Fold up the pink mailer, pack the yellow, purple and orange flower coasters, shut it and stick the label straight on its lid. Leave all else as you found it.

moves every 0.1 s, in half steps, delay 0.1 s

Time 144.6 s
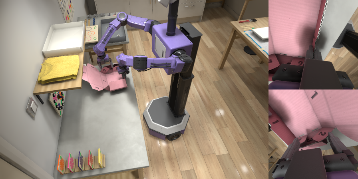C548 R426767561513599504401513504094e467684620 L464778535499600500596501527007e499683471

hold
hold
R500508502
hold
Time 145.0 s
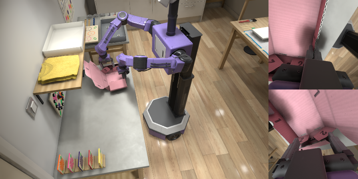C548 R428767562513599504401513504094e468683623 L464778535500600500596500527007e499683471

hold
R499510506498490498500
R501510510496478500500
R502512514496468500500
R502512516494464499500
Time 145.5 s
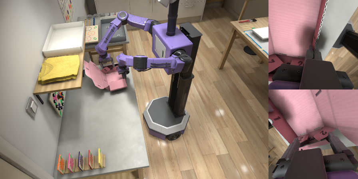C548 R428767563512599504401512498094e468683624 L464778535500600500596500527007e499683471

R502512518496462500500
R502514518494462501500
R504514517496464502500
R506514517496468502500
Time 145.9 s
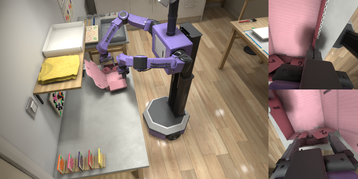C548 R429767566509600503403509477094e470684627 L464778535500600500596500527007e499683471

R515514514498476500500
R523516513e509514523
R527518509500496498500e508512519
R525522507500502498488
